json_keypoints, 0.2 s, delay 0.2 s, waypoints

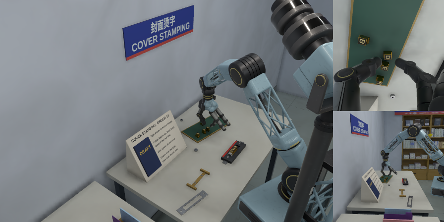R 732 -17 68, -6 -2 -100, -90 -43 7, 29, tips 0 -27 176, 30 124 157, 0 25 178, -30 124 157. Base. Camera -398 897 1067, 74 -41 -53, -49 -87 -2
{"arm": {"points": [739.3, -14.0, 187.7, 753.5, -6.6, 66.3, 709.7, -27.3, 69.7], "thumb": [0.0, -27.1, 175.8], "index": [30.3, 124.4, 157.3], "middle": [0.0, 24.7, 178.3], "ring": [-30.3, 124.4, 157.3]}, "base": [0.0, 0.0, 0.000]}

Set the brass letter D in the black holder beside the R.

{"arm": {"points": [738.4, -14.9, 185.3, 753.7, -7.2, 63.9, 709.0, -28.3, 67.1], "thumb": [0.0, -27.6, 175.9], "index": [30.3, 123.9, 157.4], "middle": [0.0, 25.1, 178.2], "ring": [-30.3, 124.4, 157.5]}}
